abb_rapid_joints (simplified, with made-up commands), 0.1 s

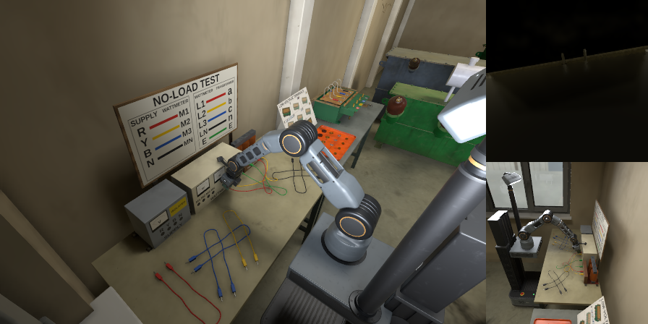R joints 1 46 92 1 21 -2, 626 -10 63, 36 0 -93, 0 -100 0, 11. Torso joints 509. Base. Camera 67 616 872, 47 -63 -62, -79 -61 2
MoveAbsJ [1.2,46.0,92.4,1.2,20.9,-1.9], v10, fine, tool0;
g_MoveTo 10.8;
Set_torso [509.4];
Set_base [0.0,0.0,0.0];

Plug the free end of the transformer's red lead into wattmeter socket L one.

MoveAbsJ [1.1,45.6,93.5,0.9,18.8,-1.6], v50, fine, tool0;
g_MoveTo 0.0;
Set_base [0.2,0.0,0.0];
